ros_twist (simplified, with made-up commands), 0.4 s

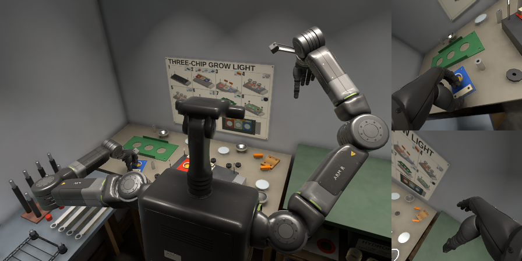R 561 -180 466, 0 0 -100, 100 0 0, 96, tips 15 -12 123, 21 106 124, 4 106 125, -13 107 122, -28 104 102. L 391 534 37, 0 0 -100, -97 -23 0, 27, tips 15 -26 124, 24 -67 125, 6 -68 125, -10 -40 66, -22 -39 59. Base. Camera -407 -222 896, 76 37 -54, 39 -92 -7

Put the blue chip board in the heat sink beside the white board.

right_twist: {linear: {x: 0.000, y: 0.000, z: 0.000}, angular: {x: 0.00, y: 0.00, z: 0.00}}
right_gripper: {position: 0.096}
right_thumb: {thumb_x: 0.000, thumb_y: 0.000, thumb_z: 0.000}
right_index: {index_x: 0.000, index_y: 0.000, index_z: 0.000}
right_middle: {middle_x: 0.000, middle_y: 0.000, middle_z: 0.000}
right_ring: {ring_x: 0.000, ring_y: 0.000, ring_z: 0.000}
right_little: {little_x: 0.000, little_y: 0.000, little_z: 0.000}
left_twist: {linear: {x: 0.000, y: -0.004, z: -0.035}, angular: {x: 0.00, y: 0.01, z: 0.00}}
left_gripper: {position: 0.013}
left_thumb: {thumb_x: 0.000, thumb_y: -0.009, thumb_z: 0.000}
left_index: {index_x: 0.000, index_y: 0.017, index_z: 0.000}
left_middle: {middle_x: 0.000, middle_y: 0.015, middle_z: 0.000}
left_ring: {ring_x: 0.000, ring_y: 0.000, ring_z: 0.000}
left_little: {little_x: 0.000, little_y: 0.000, little_z: 0.000}
cmd_vel: {linear: {x: 0.000, y: 0.000}, angular: {z: 0.000}}
